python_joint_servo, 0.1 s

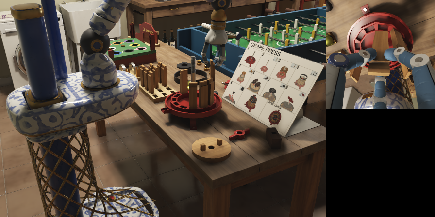R joints 11 31 -14 94 9 61 117, 501 -169 232, -6 4 -100, -82 -57 2, 19, tips 0 -16 146, 13 8 146, -18 9 149. Torso joints 580. Base. Camera -315 -1265 707, 41 79 -45, 88 -48 -4
arm.servo_j([0.191, 0.540, -0.252, 1.634, 0.165, 1.058, 2.041])
arm.gripper.move(0.019)
arm.move_thumb(0.000, -0.016, 0.146)
arm.move_index(0.013, 0.008, 0.146)
arm.move_middle(-0.018, 0.009, 0.149)
torso.move(0.580)
base.move(0.000, 0.000, 0.000)

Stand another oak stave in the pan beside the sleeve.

arm.servo_j([0.202, 0.589, -0.266, 1.649, 0.200, 0.998, 2.090])
arm.gripper.move(0.004)
arm.move_thumb(0.000, -0.015, 0.145)
arm.move_index(0.008, 0.008, 0.144)
arm.move_middle(-0.012, 0.007, 0.147)
